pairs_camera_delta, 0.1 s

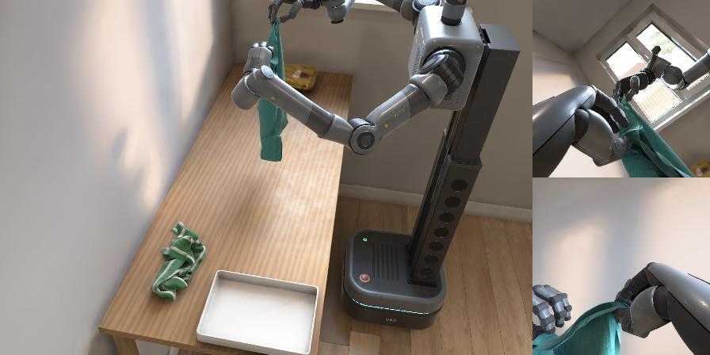R 34 -504 1545, -56 83 3, -80 -53 -27, 0, tips 17 46 120, 24 58 125, 6 56 124, -13 52 121. L 4 -362 1492, 15 -16 98, -11 98 17, 15, tips 17 -36 122, 25 -66 124, 6 -68 124, -15 -69 121. Base. Camera 1208, 1 -75 -66

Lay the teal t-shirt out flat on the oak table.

R: position x=+0 y=+0 z=+0 thumb thumb_x=+4 thumb_y=+24 thumb_z=-13 index index_x=-2 index_y=-19 index_z=-9 middle middle_x=+0 middle_y=-9 middle_z=-4 ring ring_x=+0 ring_y=+0 ring_z=+0 | L: position x=+0 y=+0 z=+0 grip=+36 thumb thumb_x=-1 thumb_y=+22 thumb_z=+2 index index_x=+2 index_y=-13 index_z=+1 middle middle_x=+0 middle_y=-11 middle_z=+0 ring ring_x=-1 ring_y=-8 ring_z=+0 | base forward=+0 left=+0 turn_left=+0.0
